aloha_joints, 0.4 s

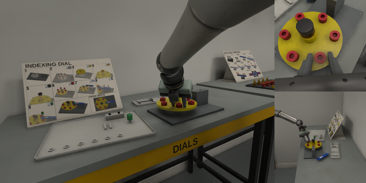R joints 0 63 -80 117 37 39 52, 182 -451 68, -50 -38 -78, -60 80 0, 34. Torso joints 498. Camera 587 10 260, -42 -88 -22, -89 44 -6
[-0.008, 1.092, -1.389, 2.049, 0.648, 0.689, 0.906, 0.31, 0.498]

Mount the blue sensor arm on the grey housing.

[-0.011, 1.047, -1.419, 2.047, 0.620, 0.701, 0.872, 0.31, 0.498]
